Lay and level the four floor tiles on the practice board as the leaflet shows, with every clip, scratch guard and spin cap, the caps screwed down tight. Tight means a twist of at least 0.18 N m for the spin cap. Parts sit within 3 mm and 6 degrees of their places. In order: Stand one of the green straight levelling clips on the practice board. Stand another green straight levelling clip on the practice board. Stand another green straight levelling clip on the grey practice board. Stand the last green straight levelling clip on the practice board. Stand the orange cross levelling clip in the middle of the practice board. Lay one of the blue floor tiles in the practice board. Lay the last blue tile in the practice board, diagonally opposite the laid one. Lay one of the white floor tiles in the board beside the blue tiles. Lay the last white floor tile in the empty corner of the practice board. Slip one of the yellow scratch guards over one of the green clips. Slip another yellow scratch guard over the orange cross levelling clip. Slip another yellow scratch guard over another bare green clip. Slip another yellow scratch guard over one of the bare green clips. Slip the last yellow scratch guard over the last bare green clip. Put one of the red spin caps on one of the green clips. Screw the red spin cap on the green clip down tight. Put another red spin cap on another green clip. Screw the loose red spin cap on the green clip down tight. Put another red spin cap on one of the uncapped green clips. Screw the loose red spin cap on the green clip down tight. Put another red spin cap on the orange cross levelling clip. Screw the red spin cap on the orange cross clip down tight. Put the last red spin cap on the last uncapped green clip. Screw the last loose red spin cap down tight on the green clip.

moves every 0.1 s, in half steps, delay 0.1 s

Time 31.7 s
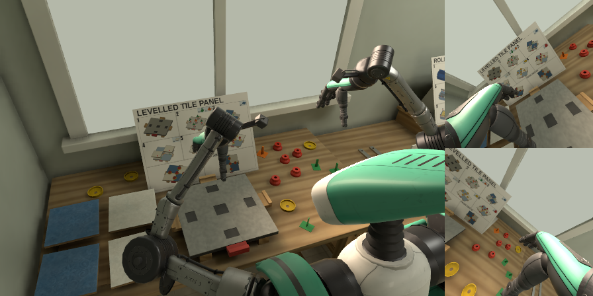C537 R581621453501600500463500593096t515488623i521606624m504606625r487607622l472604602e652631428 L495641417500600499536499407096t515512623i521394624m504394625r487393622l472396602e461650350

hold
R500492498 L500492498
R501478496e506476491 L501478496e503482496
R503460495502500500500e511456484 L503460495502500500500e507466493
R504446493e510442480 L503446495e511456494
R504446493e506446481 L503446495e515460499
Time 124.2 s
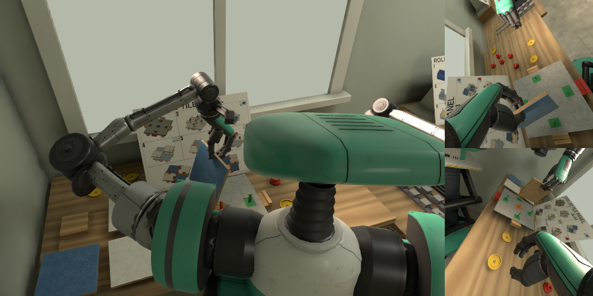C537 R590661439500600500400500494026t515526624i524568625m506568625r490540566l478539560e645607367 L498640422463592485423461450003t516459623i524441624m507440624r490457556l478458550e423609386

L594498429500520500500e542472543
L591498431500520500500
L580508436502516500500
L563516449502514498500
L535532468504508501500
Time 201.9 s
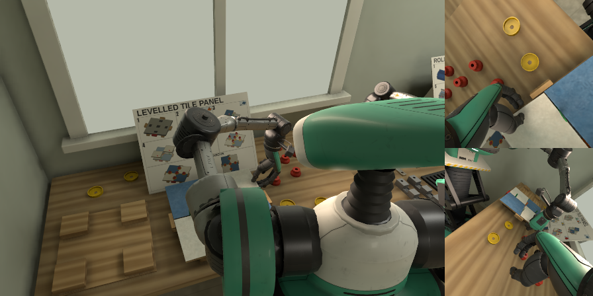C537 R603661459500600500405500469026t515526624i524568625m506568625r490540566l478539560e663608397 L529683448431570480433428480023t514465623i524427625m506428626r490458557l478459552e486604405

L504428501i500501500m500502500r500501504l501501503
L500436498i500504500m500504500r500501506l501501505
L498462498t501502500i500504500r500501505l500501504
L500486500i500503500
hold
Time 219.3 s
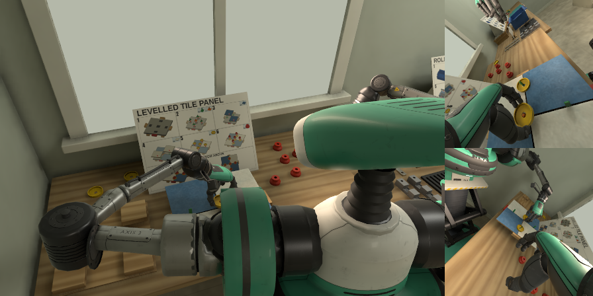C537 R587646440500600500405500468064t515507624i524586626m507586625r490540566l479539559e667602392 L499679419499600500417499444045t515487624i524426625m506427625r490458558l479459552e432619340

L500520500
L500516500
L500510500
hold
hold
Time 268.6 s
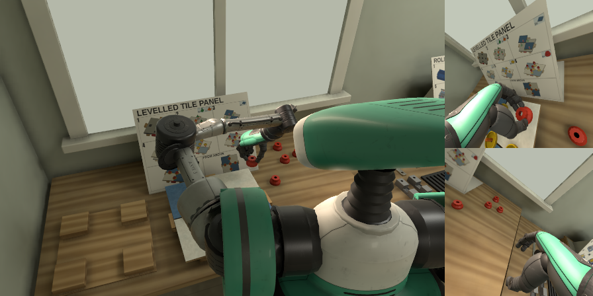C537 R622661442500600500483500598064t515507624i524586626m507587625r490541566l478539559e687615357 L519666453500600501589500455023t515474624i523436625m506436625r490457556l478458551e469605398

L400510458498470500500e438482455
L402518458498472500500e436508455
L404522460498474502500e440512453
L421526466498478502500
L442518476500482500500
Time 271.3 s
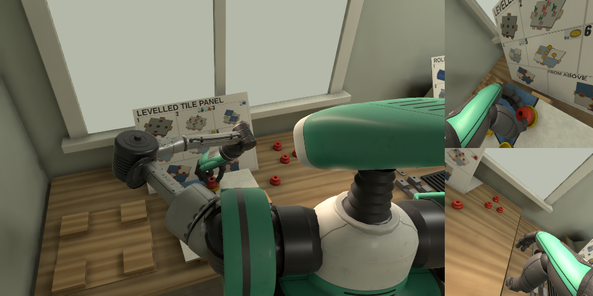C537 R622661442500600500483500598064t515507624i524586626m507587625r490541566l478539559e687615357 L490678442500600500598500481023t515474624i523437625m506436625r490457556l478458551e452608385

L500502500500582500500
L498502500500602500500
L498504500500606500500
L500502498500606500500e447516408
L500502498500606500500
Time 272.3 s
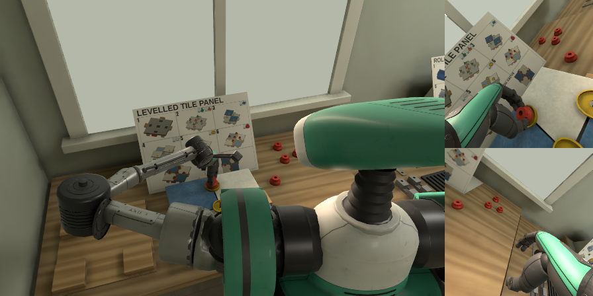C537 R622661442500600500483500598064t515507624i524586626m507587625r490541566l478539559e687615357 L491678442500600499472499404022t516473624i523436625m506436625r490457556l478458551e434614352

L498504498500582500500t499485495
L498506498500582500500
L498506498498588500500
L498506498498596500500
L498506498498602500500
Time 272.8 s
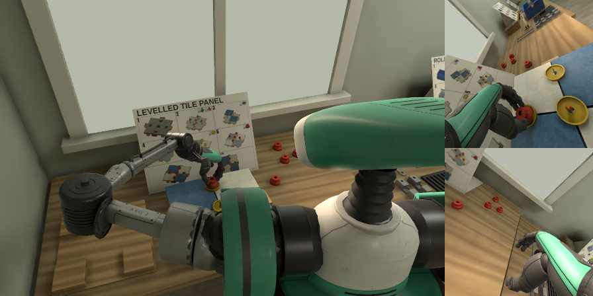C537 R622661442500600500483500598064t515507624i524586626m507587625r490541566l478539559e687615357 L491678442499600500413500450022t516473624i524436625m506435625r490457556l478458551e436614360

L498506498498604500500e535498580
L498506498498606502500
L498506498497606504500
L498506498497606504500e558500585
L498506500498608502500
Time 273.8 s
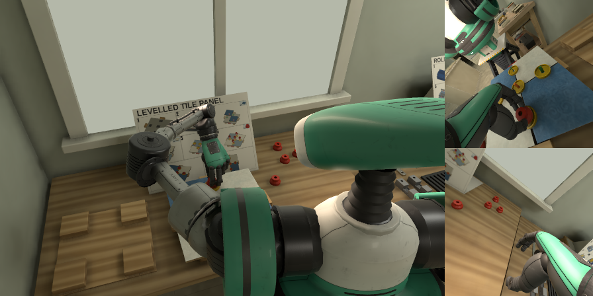C537 R622661442500600500483500598064t515507624i524586626m507587625r490541566l478539559e687615357 L491678442500600500466500594022t515474624i523437625m506436625r490457556l478458551e458613392

hold
L498500500500500500500
hold
hold
hold
L500500500
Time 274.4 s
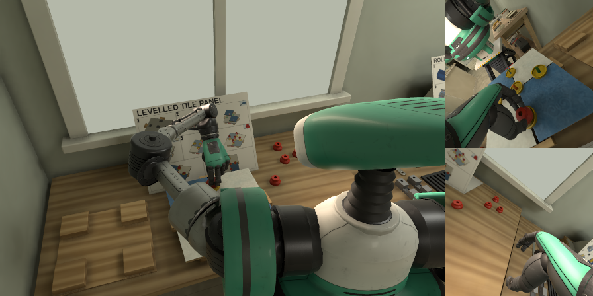C537 R622661442500600500483500598064t515507624i524586626m507587625r490541566l478539559e687615357 L491678442500600500467500594022t515474624i523437625m506436625r490457556l478458551e458613392

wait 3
L500502500500496500500t501486497m500507498
L500506500500490502500t500494499i500503499m500503499
L500506500500478502500t500501500i500499500m500499500
L500506500500462500500
L500504500502434500500t501501500i500497500m500498500
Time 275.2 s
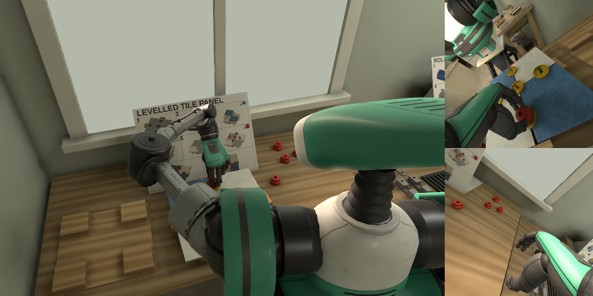C537 R622661442500600500483500598064t515507624i524586626m507587625r490541566l478539559e687615357 L491678442499600499457500590025t514475624i524436625m506435625r490457556l478458551e456614390

L500502502502406500500t501501500i500497500m500498500e447502447
L498500502500392498500t501503500i500495500m500496500
L498498500500388498500t501504500i500497500m500496500e438494420
L500498500502388498500t500502500
L500498500502388498500t500499500i500499500r500500501
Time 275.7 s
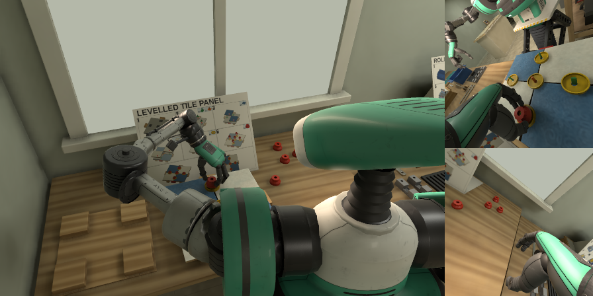C537 R622661442500600500483500598064t515507624i524586626m507587625r490541566l478539559e687615357 L491679442499600499403499525034t515479624i524431625m506430625r490457556l478458551e442614373

L500498500503388496500t500499500i500497500m500499500r500501502l500501501
L500496502503390496500m500499500r500502506l501502505
L500496500502400498500e473496429
L500498500502410498500r500501503
L502496500504416499500i500499500r500500502l500500502
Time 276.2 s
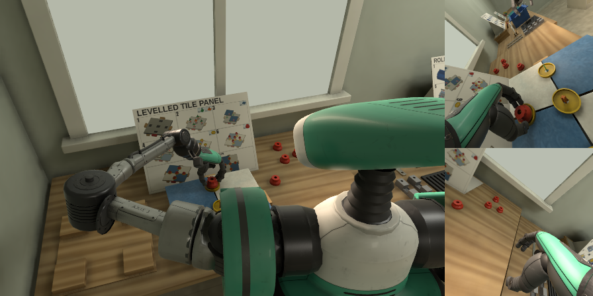C537 R622661442500600500483500598064t515507624i524586626m507587625r490541566l478539559e687615357 L491679442499600498423498436035t515478624i524428625m506428625r490459561l479460555e434614355

L502496500502418498500r500500502
L502498500502418498500l500500502
L500498502502414498500r500500502
L500498502502408500500r500500502l500500502
L500498502502402500500
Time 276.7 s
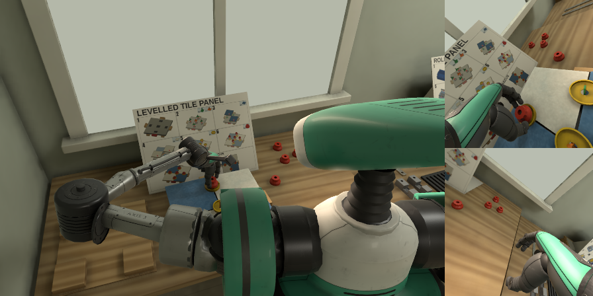C537 R622661442500600500483500598064t515507624i524586626m507587625r490541566l478539559e687615357 L491679442501600499489499401036t515479624i524428625m506428625r490459564l478460558e434614354

L500498502502396500500r500501501e526478575
L500498500500392500500r500501501
L500498500500390500500
L500500500498388500500l501501501e560486598
L500500498498388502500
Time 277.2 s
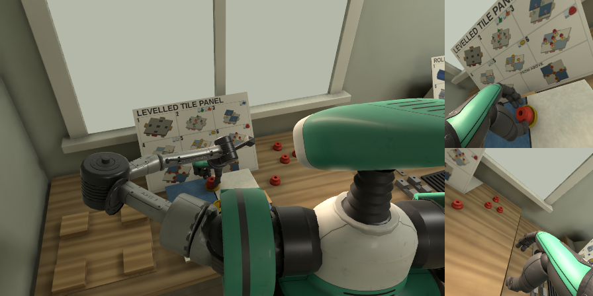C537 R622661442500600500483500598064t515507624i524586626m507587625r490541566l478539559e687615357 L490679442502600501575499433036t515479624i524428625m506428625r490460566l478460559e444610376

L502498498498406502500
L503502496498446502500
L500500498
hold
hold
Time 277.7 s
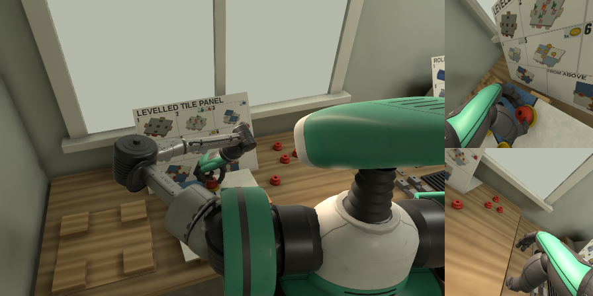C537 R622661442500600500483500598064t515507624i524586626m507587625r490541566l478539559e687615357 L490679442500600501598500482036t515479624i524428625m506428625r490460566l479461560e451611385

L500498500500504500500t500496500i500503500m500504500
Li500504500m500505500
L498500500500506500500t500496500m500505500
L498500498500506500500t500497500i500504500m500505500
L498500498500508500500t500500501i500504500m500505500
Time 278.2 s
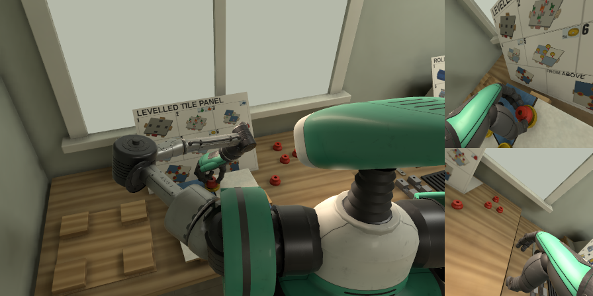C537 R622661442500600500483500598064t515507624i524586626m507587625r490541566l478539559e687615357 L490679442500600501598500478028t515475624i524431625m506433625r490460566l479461560e451611384

L500500500500516500500t500502500i500504500m500501500
L500500500500552500500i500504500m500499499e476492469
L500500500498590502500i500504501
L500498500500608502500t500496500i499500500m500502500
L500498498500612500500t501489498i499502499m500505499r500500498l500499498
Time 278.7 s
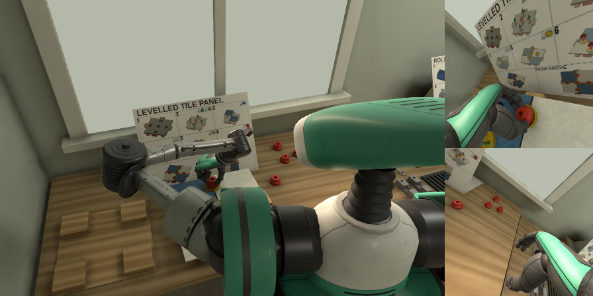C537 R622661442500600500483500598064t515507624i524586626m507587625r490541566l478539559e687615357 L490679442500600499578500437027t515477624i524436626m506434625r490460566l479461560e442611373

L500500498500614500500t501483496i499505497m500508497r500500497l501500497e451514400
L500500498500614500500t501483496i499509497m500508497l501500497
L502500498500606500500t500485496i499510497m500510497r500500497l501500497
L500502498500596498500r500500497
L500502498500590498500l500500498
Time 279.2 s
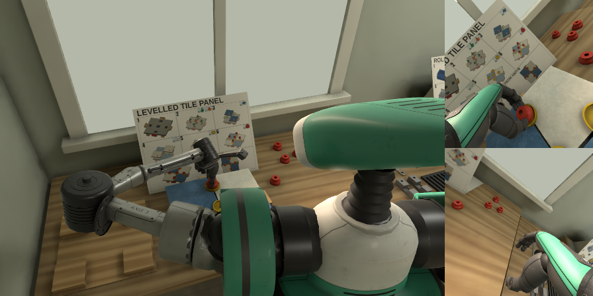C537 R622661442500600500483500598064t515507624i524586626m507587625r490541566l478539559e687615357 L491679442499600499490499401023t516473624i523435625m506435625r490460562l479461556e434615353

L498502498500586498500r500500497l500500498
L498502498498584500500
L499502496498584500500r500499497l500499498e506492524
L501502496498586500500
L501502496496590499500
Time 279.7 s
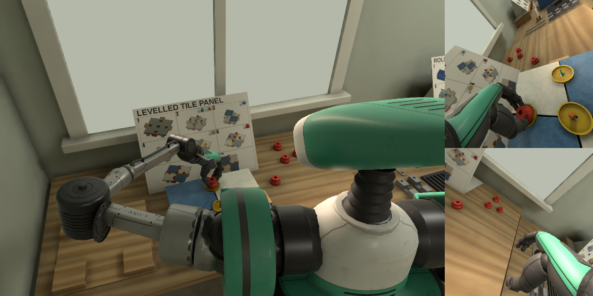C537 R622661442500600500483500598064t515507624i524586626m507587625r490541566l478539559e687615357 L491679442499600501423500436023t515473624i524435625m506435625r490460558l479460553e435614356

L501504496496600499500t500485496r500499499l500499499
L499504496496610499500
L499504496496614501500
L499504496496616501500r499499499l500499499
L499504496497614504500
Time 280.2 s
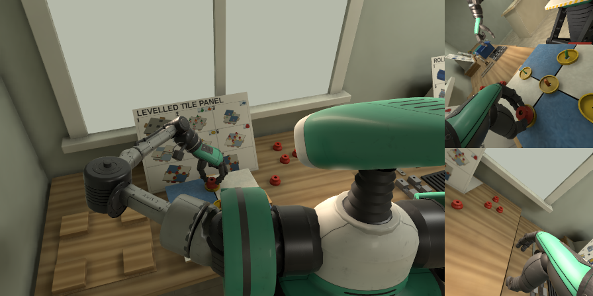C537 R622661442500600500483500598064t515507624i524586626m507587625r490541566l478539559e687615357 L491679442500600501403500525023t514473624i524436625m506435625r490459557l478459552e444616377

L497504495497614504500e566494580
L496504497497614504500t502485496i499508498m499510496r500499499
L496504499497600504500e557490554
L496502499497560504500
hold
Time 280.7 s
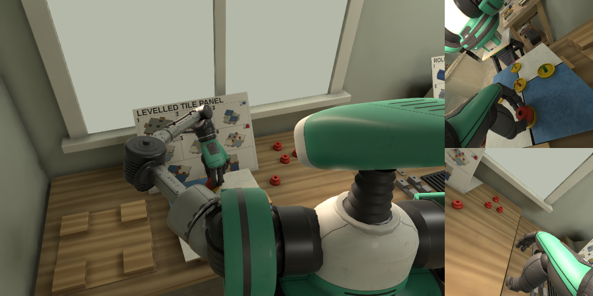C537 R622661442500600500483500598064t515507624i524586626m507587625r490541566l478539559e687616357 L491679442501600501463500593023t515474624i524436625m505435625r490457556l478458551e458614391

hold
L498500500500500500500
hold
hold
hold
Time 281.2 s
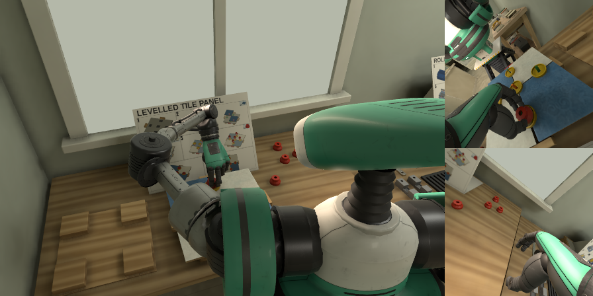C537 R622661442500600500483500598064t515507624i524586626m507587625r490541566l478539559e687616357 L491679442501600500467500595023t514474624i524436625m505436625r490457556l478458551e458614392

hold
L500500500500500500500
hold
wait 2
L498502500500494502500t501490498i499505499m500505499
L498502498500488502500t500498500i500501500m500501500
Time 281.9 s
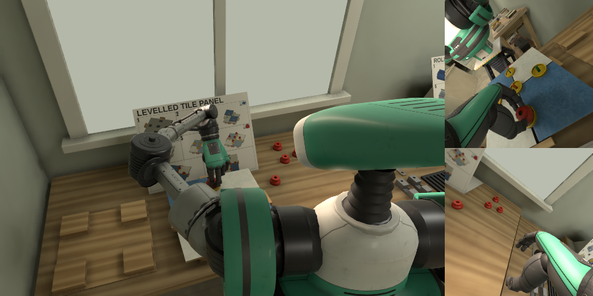C537 R622661442500600500483500598064t515507624i524586626m507587625r490541566l478539559e687616357 L491679442501600500466500594023t514474624i524436625m505436625r490457556l478458551e458614392

L498502498500478502500t500501500i500499500m500499500
L498502500500464502500t501501500i500498500m500498500
L498502500500434500500t501501500i500497500m500497500
L498502500500406498500t501502500i500497500m500497500e449500449
L498500500500392498500t501504500i500494500m500494500r500501502l500501502
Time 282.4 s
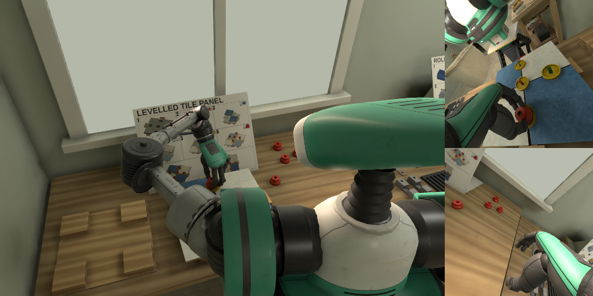C537 R622661442500600500483500598064t515507624i524586626m507587625r490541566l478539559e687616357 L491679442499600500427500568029t514477624i524433626m505432625r490457556l478458551e451615385

L500498500502388498500t501504500m501494500r500501504l501502503
L500498500502388498500t501502500r500503505l501502506e440498411
L500498500502388498500t500499500m501499501r500501506l500501503
L500496500503388496500t500499500l500500502
L500498500503390496500m500501500r500499503l500500502
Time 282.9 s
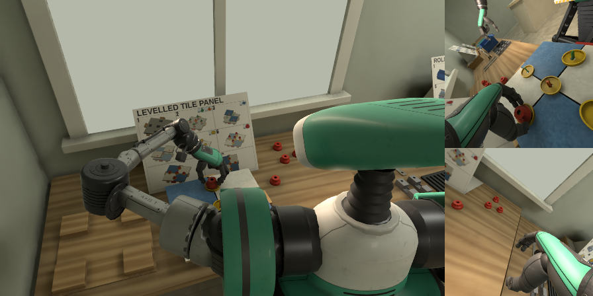C537 R622661442500600500483500598064t515507624i524586626m507587625r490541566l478539559e687616357 L491679442499600499403499475036t515479624i524428626m507427626r490460563l478460556e437615364

L500496500502400498500r500500502e476496434
L502498500502410498500r500500502
L502496500502414498500l500500502
L502498500502416498500r500500501
L502498500502418498500l501500501
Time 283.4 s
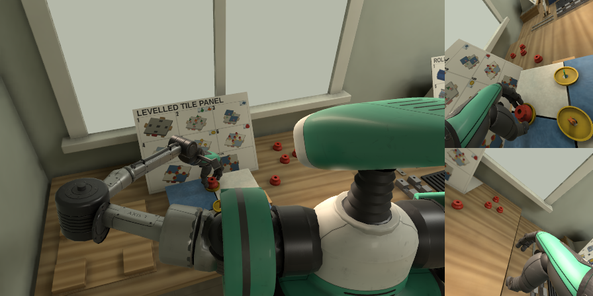C537 R622661442500600500483500598064t515507624i524586626m507587625r490541566l478539559e687615357 L491679442500600499454499411036t515479624i524428626m506428625r490460566l478460559e433615352

L500498502502414500500l501501501
L500498502502408500500
L500498502502402500500
L500498502502396500500e528482577
L500500500500392500500
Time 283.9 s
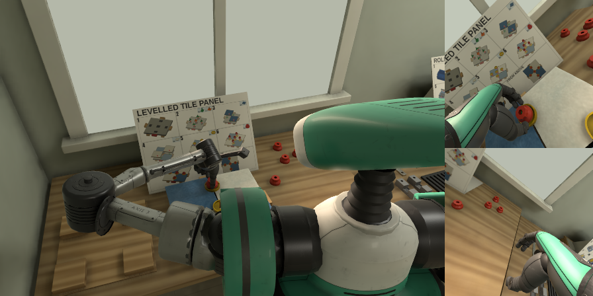C537 R622661442500600500483500598064t515507624i524586626m507587625r490541566l478539559e687615357 L490679442501600500536500407036t515479624i523428626m506428625r490460566l479461560e437613362

L500498500500390500500
L500500500498388500500e562490600
L500500500498388502500
L502498498498410502500
L503498496498452502500
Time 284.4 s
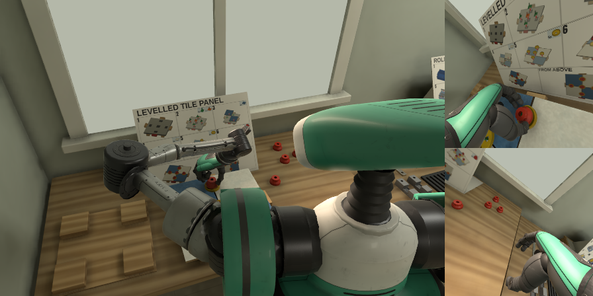C537 R622661442500600500483500598064t515507624i524586626m507587625r490541566l478539559e687616357 L490679442501600501597500475036t515479624i524428626m506428625r490460566l479461560e450612383

L501500496498484502500
hold
hold
L500500500500504500500t500495500i500506500m500505500
L500500502500506500500
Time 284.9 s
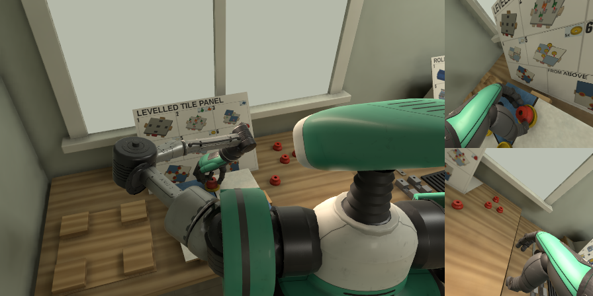C537 R622661442500600500483500598064t515507624i524586626m507587625r490541566l478539559e687616357 L490679442500600501598500481034t515478624i524429626m506429625r490460566l479461560e451613385

L498500500500506500500t500495500i500506500m500505500
L498498500500504500500t500495500i500506500m500505500
L500498500500506500500t500501500i500503500m500505500
L500500500500516500500t500499500m500501500e492494490
L500500500500552500500t501491498i500504499m500502499r500500499l500500499
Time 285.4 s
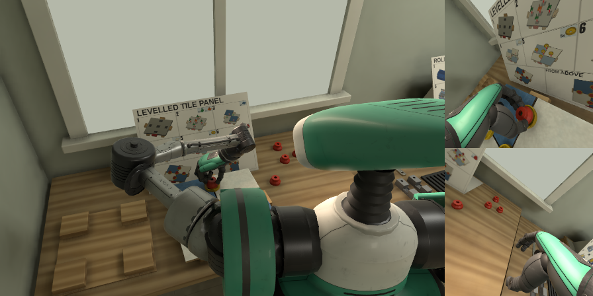C537 R622661442500600500483500598064t515507624i524586626m507587625r490541566l478539559e687616357 L490679442500600501596500473026t515476625i524436626m506435626r490460566l479461560e450612383

L500500500500590502500t501484496i499507498m500505498r500500497l500500497e453492438
L498500498500610502500t501481495i499509497m499508497l501500497
L498500498500614500500r500500497
L500500498500614500500t500482495i499509497m500510496r500500497l501499497
L500502498500612502500e461514409
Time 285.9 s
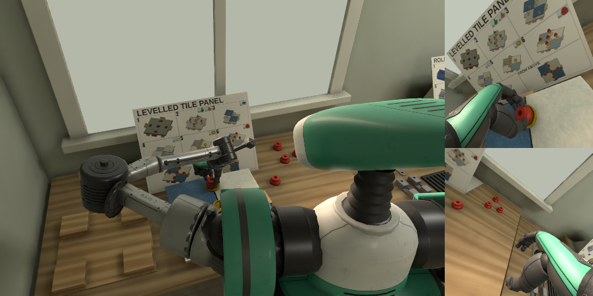C537 R622661442500600500483500598064t515507624i524586626m507587625r490541566l478539559e687616357 L491679442500600499537499407023t516473624i524437625m506434625r490460562l479461556e437614363

L498502498500606500500r500500497l500500498
L499502496500598500500r500500497l500500498
L499502496500590500500
L498502498498586500500
L498502498498584500500r500499498l500499498
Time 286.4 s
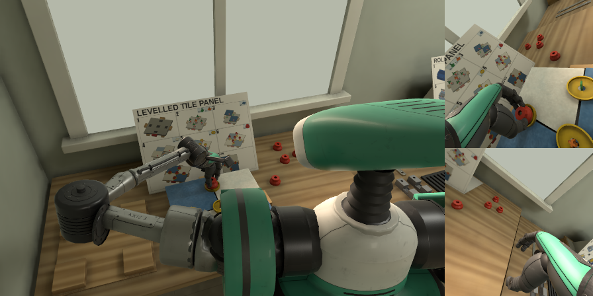C537 R622661442500600500483500598064t515507624i524586626m507587625r490541566l478539559e687616357 L491679442499600499453499412023t515473624i525437625m507434625r490460558l479460553e433616352

L498502498498586500500
L498502498498586500500e512492541
L498502498498590500500m499511496r499499499l500499499
L498502498498602500500
R500500500 L498504498496610499500
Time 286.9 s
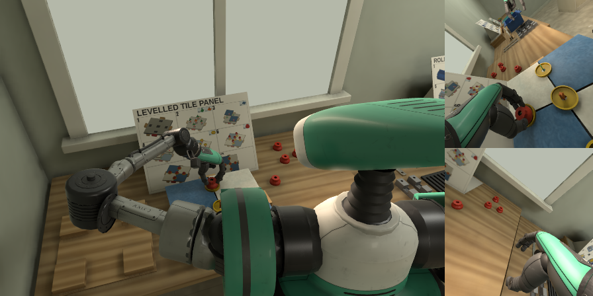C537 R622661442500600500483500598064t515507624i524586626m507587625r490541566l478539559e687616357 L491679442499600501403499474023t515473624i524437625m506434625r490459556l478459551e437615363

L498504498496614501500r500498499e549498593
L498504498498614502500
L496502497498614502500
L496502497498614502500e566500580
L498502500497616504500
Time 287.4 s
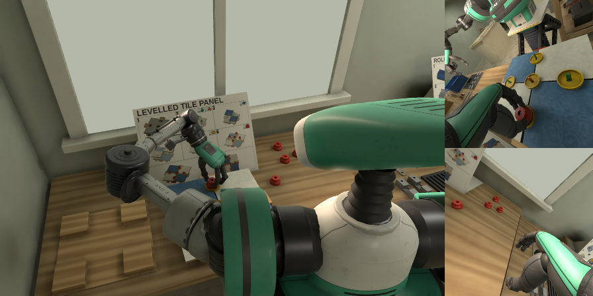C537 R622661442500600500483500598064t515507624i524586626m507587625r490541566l478539559e687615357 L491679442501600501428500569022t515473624i524437625m506434625r490457556l478459551e451615385

L498502500499602504500
L500502500497560504500
hold
hold
hold
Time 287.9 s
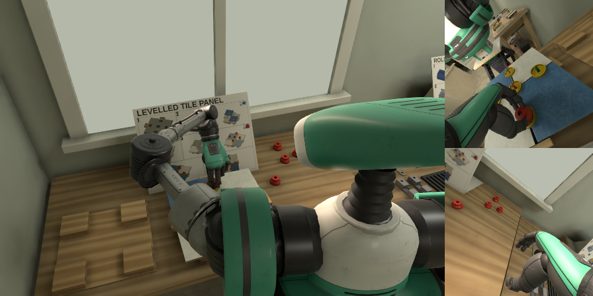C537 R622661442500600500483500598064t515507624i524586626m507587625r490541566l478539559e687615357 L491679442500600499467500594022t515473624i524437625m506434625r490457556l478459551e458615392

L500502498500496500500t501489498i499505499m500507498
L500500498502488500500t500497500i500501500m500502500e493492495
L500500500502478500500t500501500i500499500m500499500
L500500500500462500500t500501500i500498500m500498500
L500500500500432500500t501501500i500498500m500497500
